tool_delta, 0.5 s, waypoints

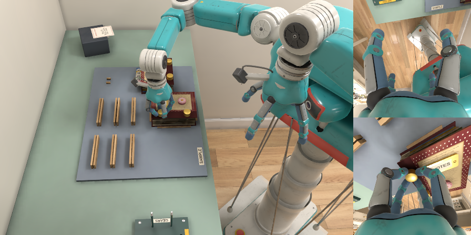R -24 809 735, 12 99 -4, 94 -10 34, 21, tips 0 -20 123, 18 0 123, 0 14 123, -16 0 123. L 215 486 432, 0 100 0, -65 0 76, 126, tips 0 73 123, 73 0 123, 0 -73 123, -73 0 123. Base. Camera 883, 2 75 66, 100 -3 0

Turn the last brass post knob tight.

R500500501500500633484t500509495i487500494m500488493r513499493 L500500500
